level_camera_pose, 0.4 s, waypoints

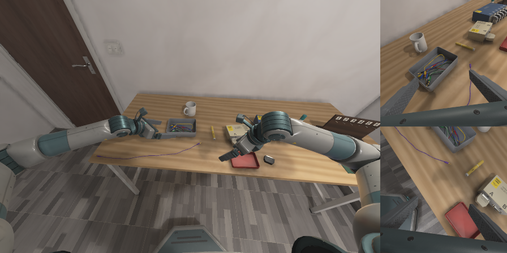R 193 502 344, -22 92 31, 73 -6 68, 128. L -133 517 493, 55 63 55, 70 0 -71, 128. Base. Camera 673, 0 71 70, 100 0 0
R548626336478592531573494568128 L467629373555563555570500429128 B500500500

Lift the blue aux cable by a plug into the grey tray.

L465626363557563553569500427128
